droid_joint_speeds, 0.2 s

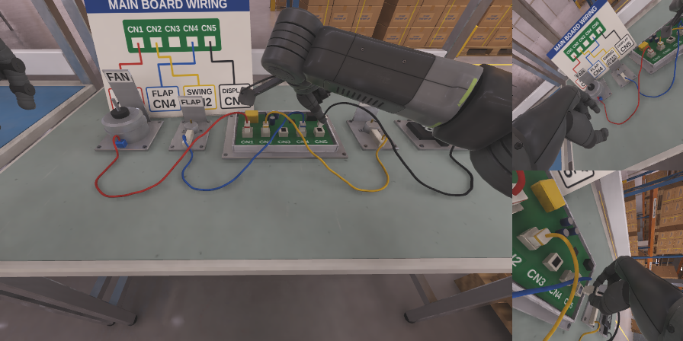R joints 125 18 -89 78 51 -102 41, 690 -154 75, 0 -58 -81, 100 -2 1, 5, tips 15 33 124, 16 60 125, 7 45 62, -10 43 56, -22 42 51. L joints 142 61 -68 112 94 -107 51, 468 275 213, 0 0 -100, -100 0 0, 19, tips 15 -23 124, 15 -71 125, 6 -43 74, -10 -41 66, -22 -39 60. Torso joints 75. Base. Head 0 25. Camera 269 1 324, 69 0 -72, 0 -100 0

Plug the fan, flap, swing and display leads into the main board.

[-0.04, 0.02, -0.11, 0.18, -0.15, 0.00, 0.05, 1.00, 0.000, 0.000, 0.000, 0.000, 0.000, 0.000, 0.000, 0.000, 0.000, 0.000, 0.000, 0.000, 0.000, 0.000, 0.000, 0.00, 0.00, 0.00, 0.00, 0.00, 0.00, 0.00, 0.80, 0.000, 0.000, 0.000, 0.000, 0.000, 0.000, 0.000, 0.000, 0.000, 0.000, 0.000, 0.000, 0.000, 0.000, 0.000, 0.000, 0.000, 0.000, 0.00, 0.00, 0.00]
